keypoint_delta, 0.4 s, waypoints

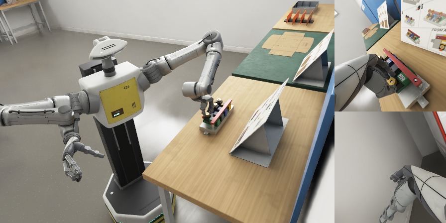R -352 634 619, 84 31 -44, -41 -17 -90, 104, tips 9 -10 133, 25 112 135, 7 113 135, -11 113 131. L 136 841 1145, 0 100 0, -71 0 -71, 24, tips 15 -31 134, 26 -70 135, 7 -72 135, -11 -44 62. Base. Camera 935, -6 57 82, 99 11 0

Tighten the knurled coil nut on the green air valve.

R500500499t500500500 L500499499531500482473500517t500501499i500499500m500501500r500500503 B500500500
